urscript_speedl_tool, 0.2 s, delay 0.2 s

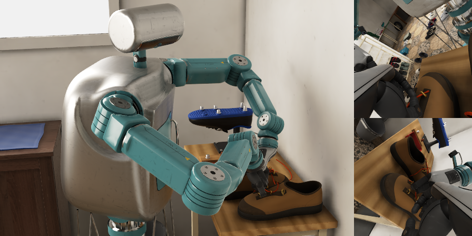R 249 697 1306, 40 90 -17, 15 11 98, 4, tips 17 33 106, 18 61 108, 6 43 74. L 258 738 1410, 17 98 -11, 56 0 83, 0, tips 18 -40 106, 19 -50 108, 7 -45 63. Base. Camera 817, -1 32 95, 100 2 0

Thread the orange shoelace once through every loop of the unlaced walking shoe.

speedl(in_tool([0.000, 0.000, 0.000, 0.00, 0.00, 0.00]), a=5) # right
rq_move(244) # right
set_thumb([0.000, 0.000, 0.000]) # right
set_index([0.000, 0.000, 0.000]) # right
set_middle([0.000, 0.000, 0.000]) # right
speedl(in_tool([0.003, -0.003, 0.000, 0.00, 0.00, 0.00]), a=5) # left
rq_move(255) # left
set_thumb([0.000, 0.000, 0.000]) # left
set_index([0.000, 0.000, 0.000]) # left
set_middle([0.000, 0.000, 0.000]) # left
set_base([0.000, 0.000, 0.00])
